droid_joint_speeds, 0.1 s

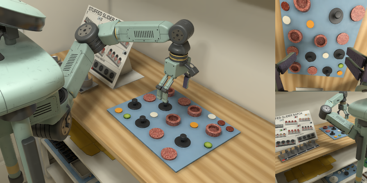R joints -38 116 72 99 60 102 18, 656 -141 138, -1 1 -100, -100 -7 1, 120. Torso joints 587. Base. Camera -61 -776 757, 54 64 -54, 77 -64 2

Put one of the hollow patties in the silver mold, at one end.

[-0.01, 0.01, -0.01, 0.03, 0.02, -0.04, -0.03, 0.00, 0.000, 0.000, 0.000, 0.00]
